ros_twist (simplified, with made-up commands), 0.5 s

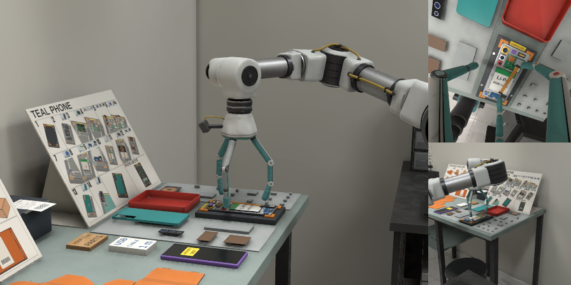R 563 -128 47, 1 0 -100, -13 -99 0, 114, tips 0 -63 200, 55 32 200, -55 32 200. Base. Camera 153 1343 476, 30 -93 -19, -95 -30 0

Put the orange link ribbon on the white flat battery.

twist: {linear: {x: 0.000, y: 0.000, z: -0.004}, angular: {x: 0.00, y: 0.00, z: 0.02}}
gripper: {position: 0.115}
thumb: {thumb_x: 0.000, thumb_y: 0.000, thumb_z: 0.000}
index: {index_x: 0.000, index_y: 0.000, index_z: 0.000}
middle: {middle_x: 0.000, middle_y: 0.000, middle_z: 0.000}
cmd_vel: {linear: {x: 0.000, y: 0.000}, angular: {z: 0.000}}
